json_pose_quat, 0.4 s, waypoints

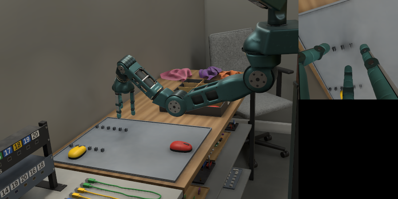R 622 -269 109, 5 -6 -100, -45 89 -8, 67, tips 0 -50 152, 33 19 164, -32 19 164. Base. Camera 346 1328 701, 9 -94 -32, -99 -8 -7
{"arm": {"position": [0.622, -0.269, 0.109], "rotation": [0.015, -0.230, 0.972, -0.036], "gripper": 0.067, "thumb": [0.000, -0.050, 0.152], "index": [0.033, 0.019, 0.164], "middle": [-0.032, 0.019, 0.164]}, "base": [0.000, 0.000, 0.000]}

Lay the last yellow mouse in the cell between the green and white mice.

{"arm": {"position": [0.711, -0.143, 0.108], "rotation": [0.022, -0.430, 0.901, -0.046], "index": [0.033, 0.018, 0.164], "middle": [-0.032, 0.018, 0.164]}}
